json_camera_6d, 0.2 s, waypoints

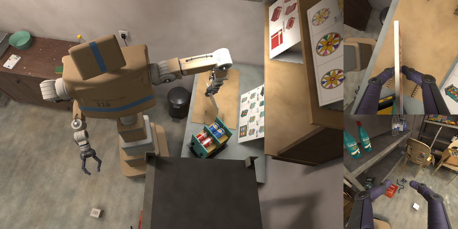R -489 356 1293, 28 95 11, -94 29 -19, 40, tips 0 -29 146, 0 28 147. L 285 -145 1536, -2 29 96, 96 -25 10, 0, tips 0 7 145, 0 -8 146. Base. Camera 2306, -1 -44 -90
{"right": {"position": [-0.489, 0.356, 1.293], "rotation": [0.218, 0.049, -0.975, -0.936, 0.295, -0.195], "gripper": 0.040, "thumb": [0.000, -0.029, 0.146], "index": [0.000, 0.028, 0.147]}, "left": {"position": [0.285, -0.145, 1.536], "rotation": [-0.263, -0.924, 0.278, 0.964, -0.245, 0.097], "gripper": 0.000, "thumb": [0.000, 0.007, 0.145], "index": [0.000, -0.008, 0.146]}, "base": [0.000, 0.000, 0.000]}

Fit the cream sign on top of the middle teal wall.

{"right": {"position": [-0.489, 0.356, 1.293], "rotation": [0.219, 0.050, -0.975, -0.936, 0.295, -0.195], "gripper": 0.040, "thumb": [0.000, -0.028, 0.146], "index": [0.000, 0.028, 0.146]}, "left": {"position": [0.278, -0.144, 1.505], "rotation": [-0.411, -0.859, 0.307, 0.910, -0.364, 0.199], "gripper": 0.000, "thumb": [0.000, -0.019, 0.129], "index": [0.000, 0.032, 0.117]}, "base": [0.000, 0.000, 0.001]}
